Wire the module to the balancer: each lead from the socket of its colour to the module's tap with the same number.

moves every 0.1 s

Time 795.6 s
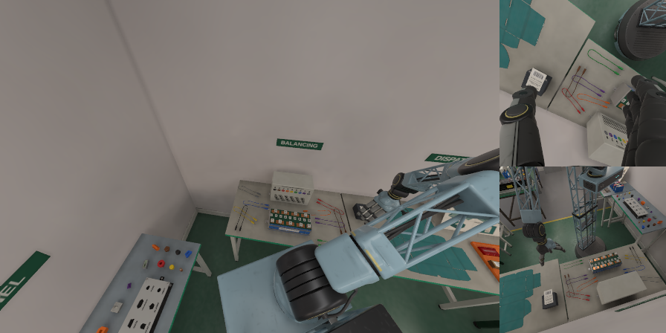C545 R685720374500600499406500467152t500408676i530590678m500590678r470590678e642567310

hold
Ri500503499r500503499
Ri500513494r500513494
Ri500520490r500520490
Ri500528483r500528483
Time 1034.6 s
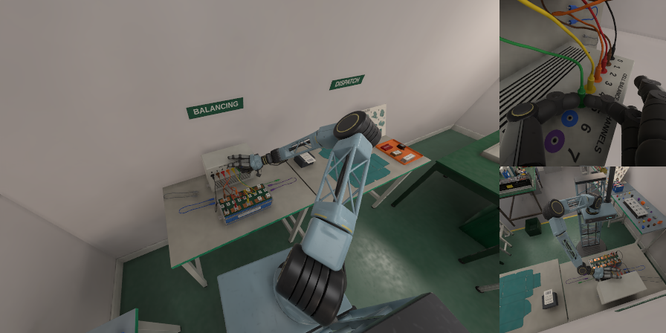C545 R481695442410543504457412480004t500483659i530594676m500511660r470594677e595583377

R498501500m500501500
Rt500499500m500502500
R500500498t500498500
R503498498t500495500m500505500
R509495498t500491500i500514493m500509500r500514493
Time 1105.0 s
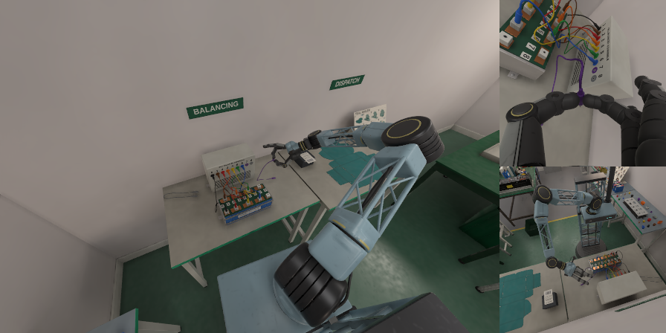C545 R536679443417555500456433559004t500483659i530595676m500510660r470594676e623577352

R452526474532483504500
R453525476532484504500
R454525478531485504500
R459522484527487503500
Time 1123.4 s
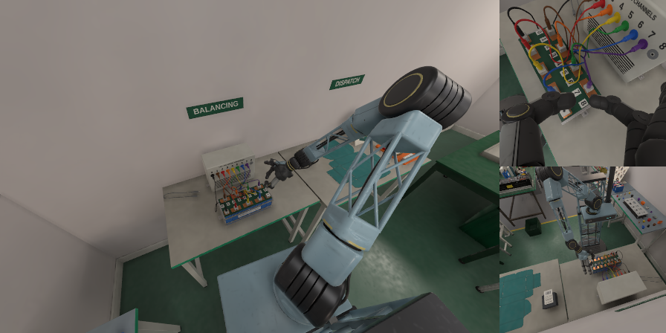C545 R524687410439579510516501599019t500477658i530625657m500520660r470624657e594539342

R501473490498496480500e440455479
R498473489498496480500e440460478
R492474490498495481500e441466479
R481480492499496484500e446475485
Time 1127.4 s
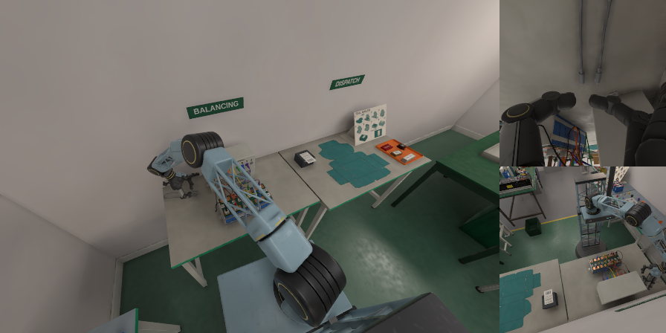C545 R405721417541591508500491600019t500477658i530625657m500520660r470624657e459593365

R502526501503498501500
R502529502503498501500
R501526501503498500500
R500519501
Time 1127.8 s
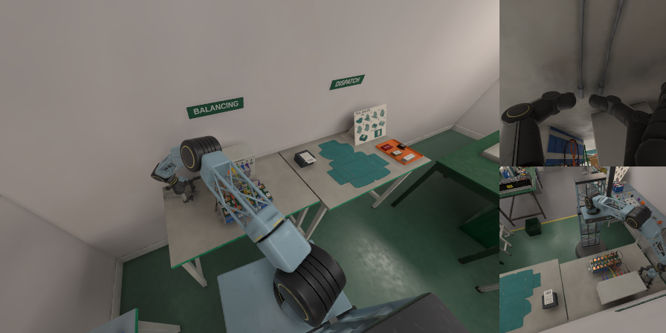C545 R406732417540591512497488599019t500477658i530625657m500520660r470624657e457598365

R500512500
R501507501
hold
hold
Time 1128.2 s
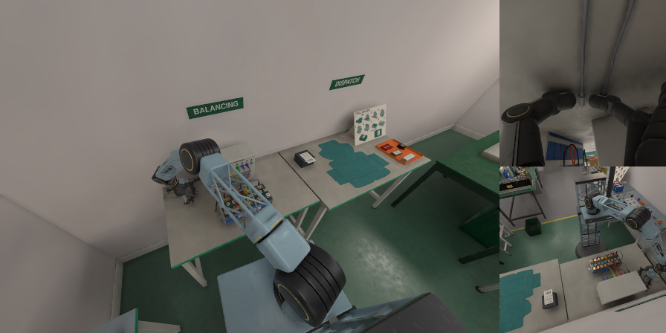C545 R405735417540591513497487599019t500478657i530625657m500519660r470624657e455600365

Rt500501500m500499500
Rt500504501m500496501
hold
Rt500504501m500496501
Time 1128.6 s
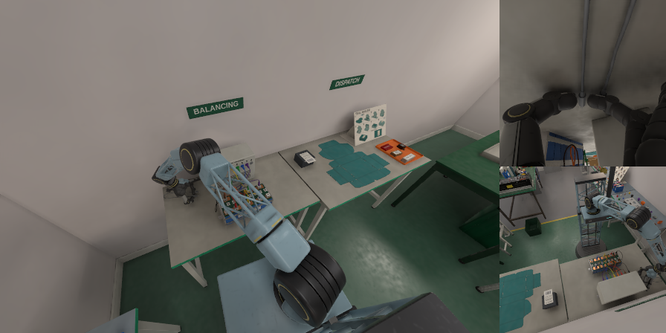C545 R405735417540591513496487599014t500480658i530625657m500516660r470624657e456600365

Rt500504500m500495500
Rt500504500m500495500
Rt500504500m500495500
Rt500504500m500501500
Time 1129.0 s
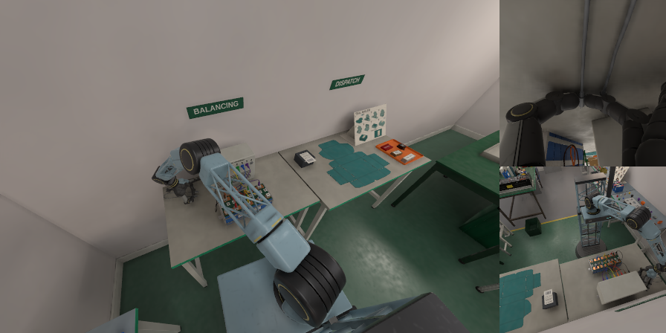C545 R405735417540591513496487599006t500483658i530625657m500512660r470624657e456600365

Rt500502499i500499501m500495497
Ri500496503r500497503
Ri500495504m500493497r500495504
Rt500502499i500495505r500495504
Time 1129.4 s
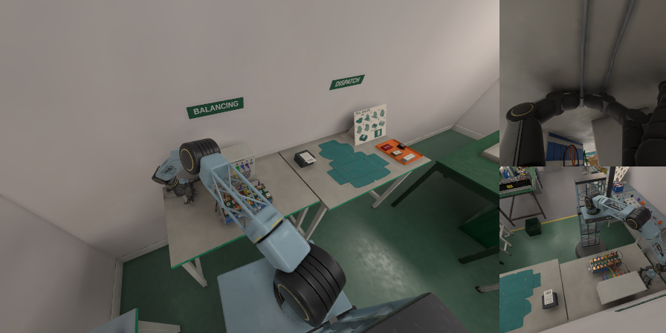C545 R405735417540591513497487599005t500483657i530621659m500512660r470622659e456600365

Rt500503499i500496504m500493497
Rt500504498i500495504m500493496r500496503
Ri500498501m500492496r500496503
hold
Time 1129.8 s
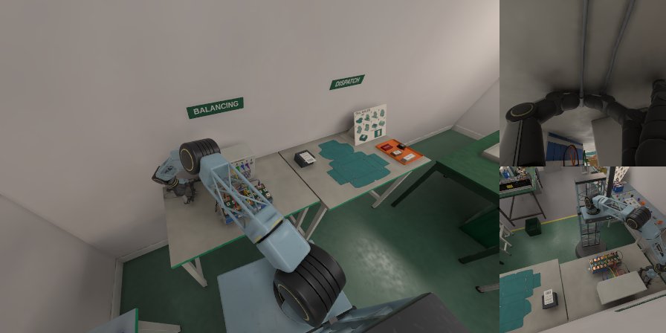C545 R405735417540591514497487599005t500483657i530616664m500511660r470617663e456600365

R501499500t500505497i500497502m500490495r500497503
R501493500
R503481500500499501500t500506497i500495504m500488494r500496503e509483503
R505465501499498502500t500507496i500495504r500500499
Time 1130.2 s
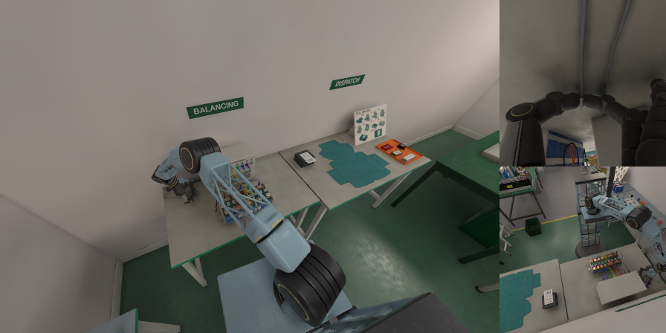C545 R406733417540591514496487599005t500483658i530613666m500511660r470614666e457597365

R509449501498496503500t500508496i500493505m500487493r500499500
R512438501498494504500t500509496i500493504m500486492r500495503
R516430501498493506500t500509495i500496502m500485491r500492505e538436497
R518426501497492506500t500510495i500497501r500492505e544438497
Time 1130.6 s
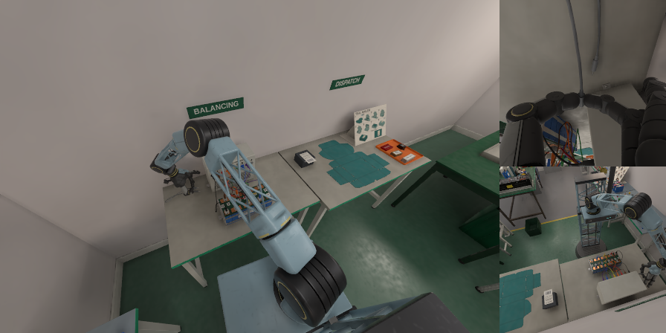C545 R410710418533593515489488599005t500483658i530606671m500511661r470609669e468576364

R520425502496492506500t500510494i500498501m500484490r500494503
R519423501496491507500i500499501m500483490r500498501
R520420501496491507500t500511494i500501500m500482489
R521416502496491507500m500482488r500502499e553449484
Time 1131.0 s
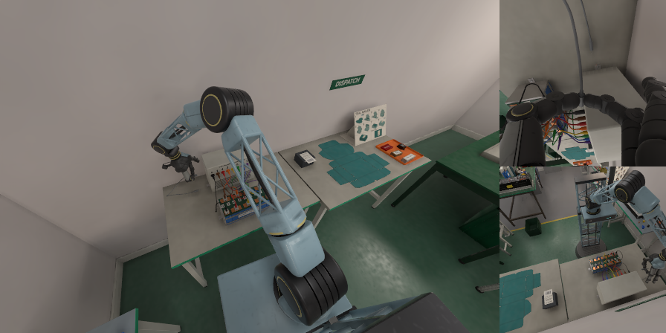C545 R418679418522596515478490597004t500483658i530605671m500511661r470604671e487551359

R522415503496490507500t500512493m500481488e553454483
R522414503496490507500e552457479
R522414502497490508500t500513492i500499500m500480486r500499500e548460475
R521414501498490508500e545464472
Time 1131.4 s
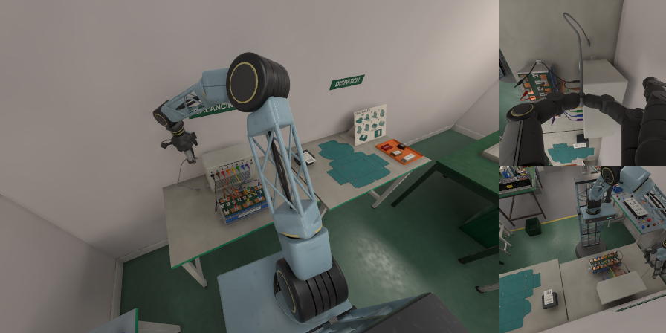C545 R426645418510599513465491593004t500483658i530605671m500511661r470605671e508533350

R522414502499489508500i500498501m500478486r500499501e542469471
R522414502499489507500e538473471
R522414503498490507500t500514491i500498501m500477484r500498501
R522414503498490508500
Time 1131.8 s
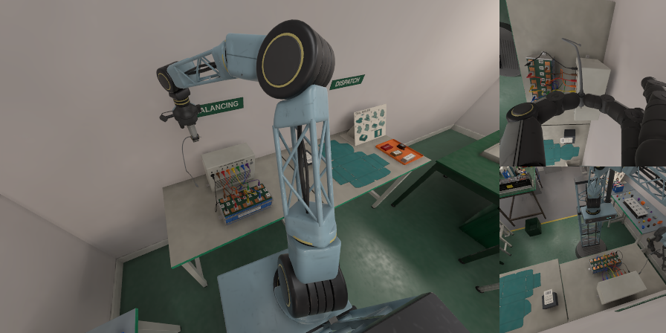C545 R434611419498599513452488587004t500483658i530603672m500511661r470604672e523521338

R523415503499490508500t500515490i500498501m500476483r500497501
R528422506500489508500
R534432510500489508500t500516490i500498501m500475482r500498501
R546451519500490508500t500517489i500498501m500474481r500498501e521491483
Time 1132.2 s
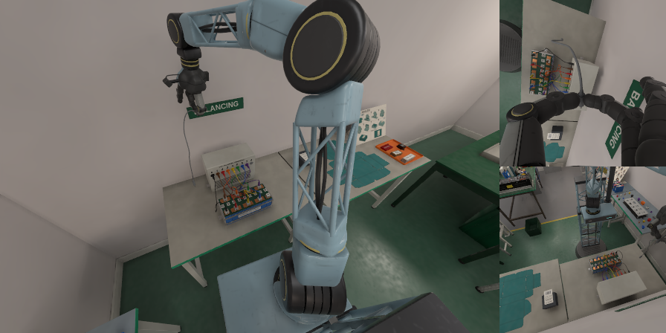C545 R445580420485598512441482579004t500483658i530602673m500511661r470601673e534515328

R558468527501490508500e519493485
R568485533501490508500i500497501m500473480r500498502e516494487
R574495537502490508500t500518488i500497501m500472479r500498502e518498494
R577501539502491507500e525502504
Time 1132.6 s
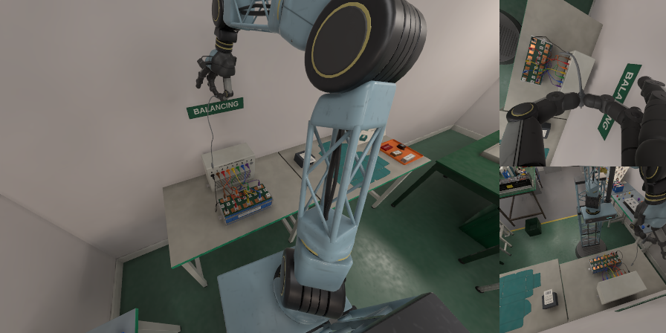C545 R470572432473596510433473569004t500483658i530598674m500511661r470599674e541512322

R579503539503491507500i500498501m500471478r500497501
R580503540503490508500
R580504539503490508500t500519487i500498501m500471477r500498501
R580503539503490508500
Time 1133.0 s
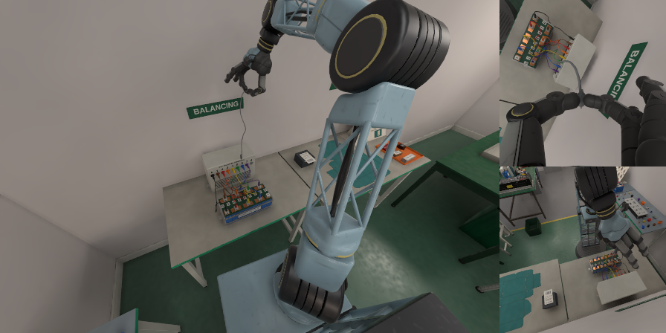C545 R501573447461592509428463558004t500483658i530596675m500511661r470596675e554516329

R579503539504491508500
R578503539504491508500
R577504538505492507500
R573508536505492507500
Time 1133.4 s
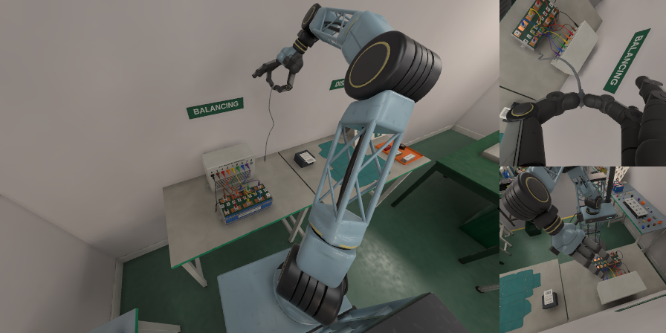C545 R532574463450586508426452546004t500483658i530596675m500511661r470596676e571528342

R570512533505492508500i500499501r500499500
R562523529505492508500e531543536
R554538523505492508500e529540528
R540556515505492508500
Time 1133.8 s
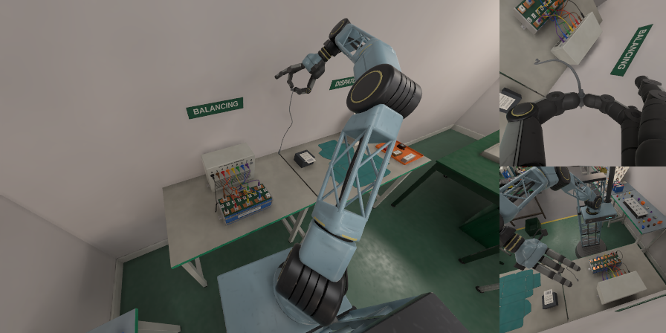C545 R558582474439579508427441534004t500483658i530595676m500511661r470595676e584545356

R531571508506492508500
R526581504507493508500
R524584502507493508500
R522584501507493508500
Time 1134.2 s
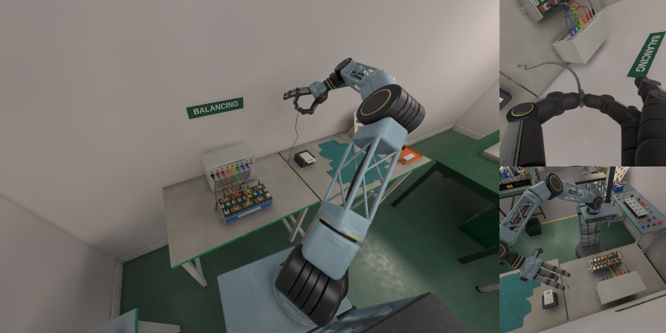C545 R570613477430571507432430520004t500483658i530595676m500511661r470595676e598557359

R521584502507493508500
R513580497507493508500
R501574490507494507500
R482564479507494507500
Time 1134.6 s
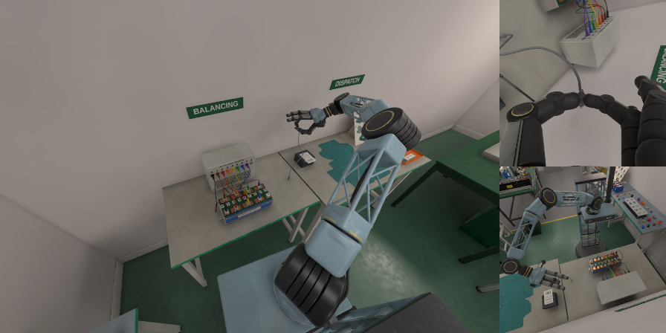C545 R574645476421561506439421506004t500483658i530595676m500511661r470595676e611575361

R466555470507495506500
R452548463506496506500
R443543458505497505500
R439542455504497504500
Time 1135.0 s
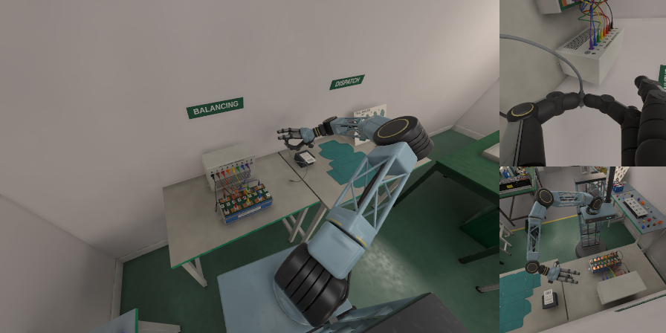C545 R557666462416553506446416495004t500483658i530595676m500511661r470595676e619577356

R438541455504497503500
R438541455503498504500
R438541455503498504500
R441539460503498504500
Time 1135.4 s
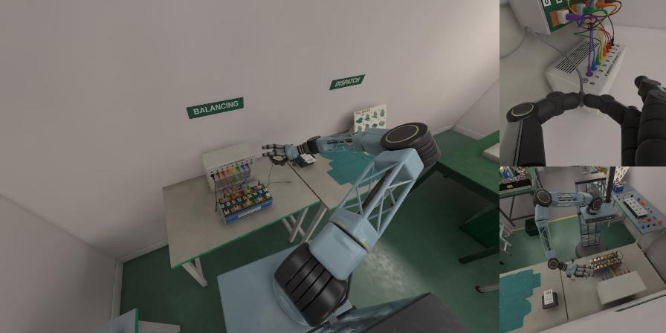C545 R532682445413548505452413489004t500483658i530595676m500511661r470595676e625582353

R446535469503498503500
R456527481502498502500
R467518493502499501500
R479510502
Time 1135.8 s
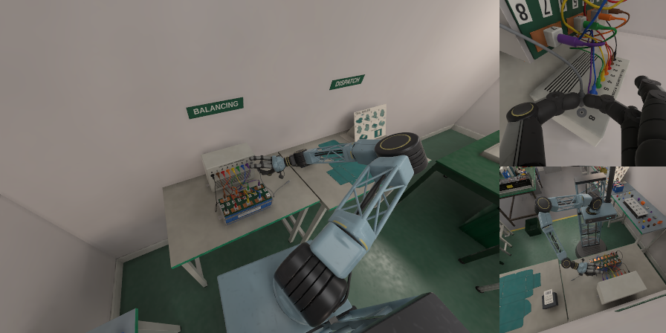C545 R514694436411545505455412485004t500483658i530595676m500511661r470595676e626592357

R488504507t500517488i500499500m500473479r500499500
R495500507t500514491i500496502m500477484r500496502
Rt500511493i500494502m500482488r500494503
R500500501t500509494i500497501m500485490r500497501
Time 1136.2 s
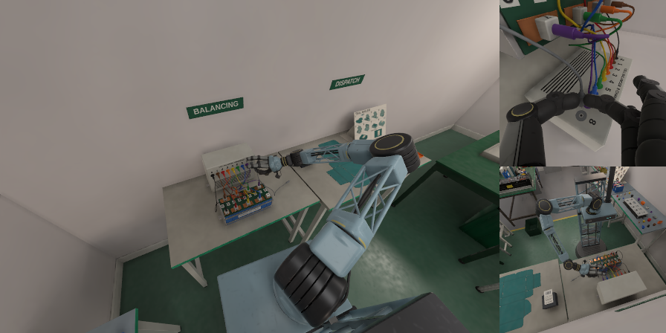C545 R511695438411545505455412484004t500483658i530592678m500511661r470592678e624594359

Ri500500499r500500499
Ri500503499r500503499
R499500501
R498499505500499500500
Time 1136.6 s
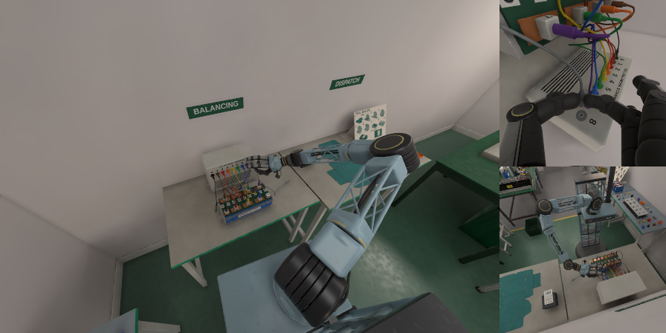C545 R511695438411545505455412484004t500483658i530593677m500511661r470593677e624594359

R496499510499497500500i500501499r500501499e488498511
R494500516499497500500e484499515
R493500518499497500500
R494500516
